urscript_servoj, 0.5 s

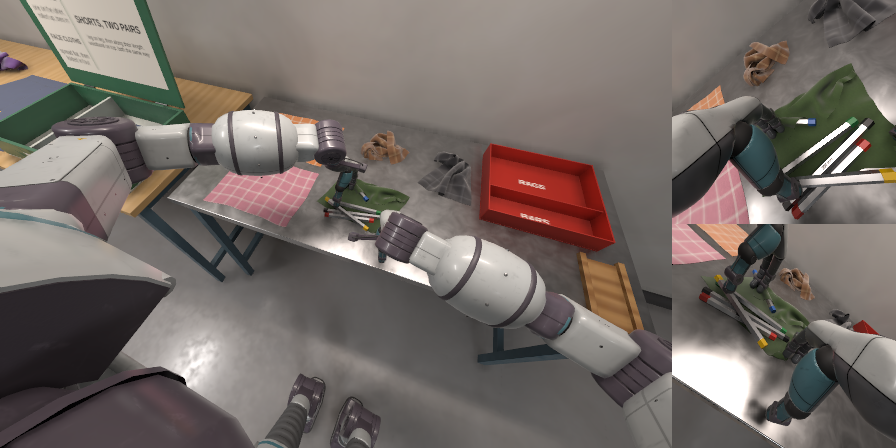R joints 64 31 -81 120 15 -88 73, 536 34 21, -1 -5 -100, 99 16 -2, 90, tips 21 3 153, 30 114 154, 6 113 154. L joints 75 54 -78 108 48 -69 59, 648 221 37, -25 0 -97, -97 1 25, 94, tips 21 -2 153, 29 -118 154, 6 -116 155. Torso joints 512. Base. Head 24 57. Camera 155 28 670, 49 22 -84, 41 -91 0
servoj([1.1174, 0.5474, -1.4072, 2.1027, 0.2639, -1.5290, 1.2718]) # right
rq_move(62) # right
set_thumb([0.021, 0.003, 0.153]) # right
set_index([0.030, 0.114, 0.154]) # right
set_middle([0.006, 0.113, 0.154]) # right
servoj([1.3158, 0.9379, -1.3633, 1.8859, 0.8389, -1.2009, 1.0223]) # left
rq_move(54) # left
set_thumb([0.021, -0.002, 0.153]) # left
set_index([0.029, -0.118, 0.154]) # left
set_middle([0.006, -0.116, 0.155]) # left
set_torso([0.512])
set_base([0.000, 0.000, 0.0000])
set_head([0.4212, 1.0013])

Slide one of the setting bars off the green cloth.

servoj([1.1186, 0.5461, -1.4061, 2.0962, 0.2747, -1.5293, 1.2678]) # right
rq_move(64) # right
set_index([0.029, 0.111, 0.155]) # right
servoj([1.3355, 0.8922, -1.3392, 1.7413, 0.8765, -1.1797, 0.9452]) # left
rq_move(59) # left
set_thumb([0.021, -0.003, 0.153]) # left
set_index([0.030, -0.115, 0.154]) # left
set_middle([0.006, -0.113, 0.154]) # left
set_base([0.000, 0.000, -0.0001])
set_head([0.4196, 1.0009])
